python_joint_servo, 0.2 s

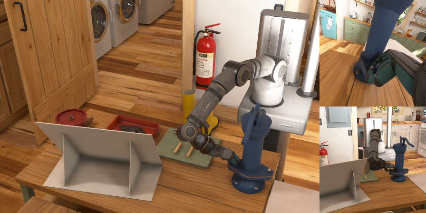R joints 23 68 5 52 -140 -95 86, 503 -32 75, -44 30 -85, 29 94 19, 6, tips 15 26 89, 15 51 91, 6 37 62. Torso joints 565. Base. Camera 1646 207 1035, -77 -36 -53, -41 91 -2
arm.servo_j([0.405, 1.190, 0.095, 0.901, -2.448, -1.659, 1.501])
arm.gripper.move(0.006)
arm.move_thumb(0.015, 0.026, 0.089)
arm.move_index(0.015, 0.051, 0.091)
arm.move_middle(0.006, 0.037, 0.062)
torso.move(0.565)
base.move(0.000, 0.000, 0.000)

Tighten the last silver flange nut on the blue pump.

arm.servo_j([0.419, 1.110, 0.090, 1.043, -2.414, -1.546, 1.495])
arm.gripper.move(0.002)
arm.move_thumb(0.014, 0.028, 0.090)
arm.move_index(0.015, 0.049, 0.090)
arm.move_middle(0.006, 0.037, 0.059)
